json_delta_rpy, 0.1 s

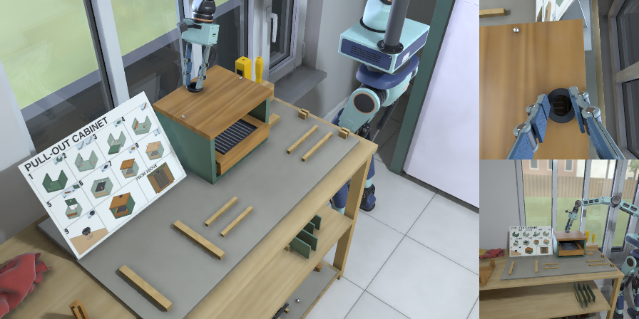R 298 710 251, -9 38 -92, 97 24 0, 34. Base. Camera -657 1606 1119, 48 -56 -68, -76 -65 0

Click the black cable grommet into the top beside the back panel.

{"arm": {"position": {"x": 0.0, "y": 0.0, "z": 7.0}}}
